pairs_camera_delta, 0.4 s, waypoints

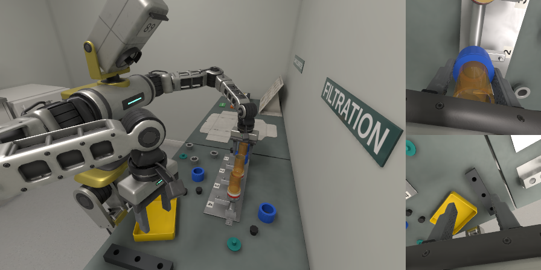R -102 176 416, -1 89 46, -54 38 -75, 55. L 177 87 859, -1 89 46, -91 -20 36, 57. Base. Camera 594, 1 -89 -46

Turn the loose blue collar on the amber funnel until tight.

R: position x=+0 y=+0 z=+0 | L: position x=-1 y=+1 z=-1 rotation rx=-0.7 ry=+49.4 rz=+25.9 grip=-5 | base forward=+0 left=+0 turn_left=+0.0
